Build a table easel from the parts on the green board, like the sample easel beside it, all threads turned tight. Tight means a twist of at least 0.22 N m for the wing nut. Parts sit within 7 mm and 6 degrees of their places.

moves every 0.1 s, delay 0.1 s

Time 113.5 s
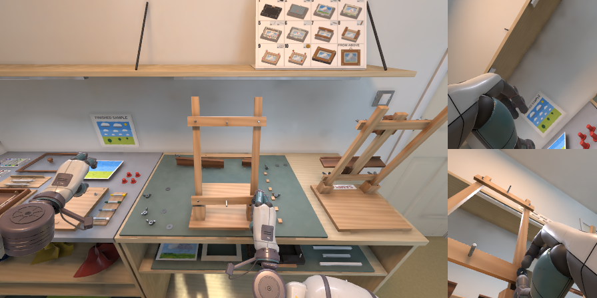C530 R533620364501527596518405527006t525538634i527574636m509555584e634623259 L387597370463559572492575435050t521477653i534407655m509407654e334547230 E500530

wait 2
Rt500502499i500499499
Rt500501500i500500501
R500500500t500499500i500501500
hold
Rt500498500i500502500
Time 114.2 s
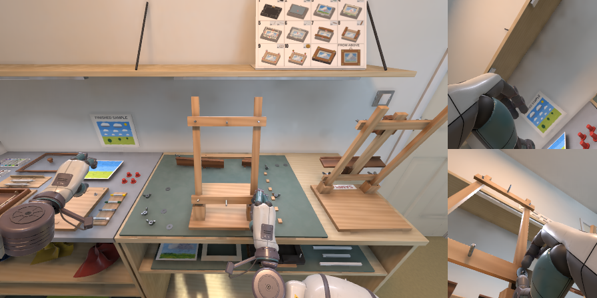C530 R533620365501527596518405527007t525538634i527574636m509555584e634623259 L387597370463559572492575435050t521477653i534407655m509407654e334547230 E500530

Rt500498500i500503500
Rt500495500i499507500m500500501
Rt500492502i498511500m500499505
Rt500494500m500499506
Rt500498499m500500506
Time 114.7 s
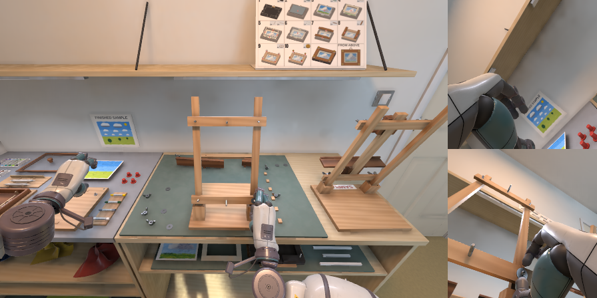C530 R533620365501527596518405527015t525532634i526582635m509555586e634623259 L387598370463559572492575434050t521477653i534407655m509407654e334547230 E500530

Ri500501500
Rm500500502
hold
Rm500500501
R500498493e503497499
R500494480e507497494
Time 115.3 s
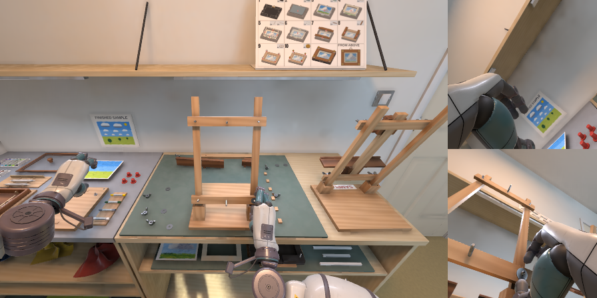C530 R533620365501527596518405527020t524530633i525586635m509554592e634623259 L387598370463559572492575434050t521477653i534407655m509407654e334547230 E500530

R501493477e507499492
R500497487e503500495
R500499497
hold
hold
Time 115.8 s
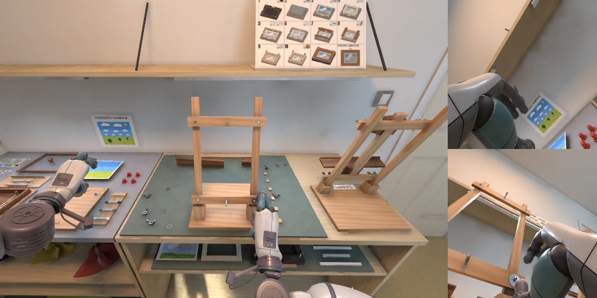C530 R533618358501527596517405527020t524530633i525586635m509554593e636623257 L387598370463559572492575435050t521477653i534407655m509407654e334547230 E500530

hold
R508498498497498502500
R519497498492496503500
R534495500488494504500
R543495505485494505500e545453483
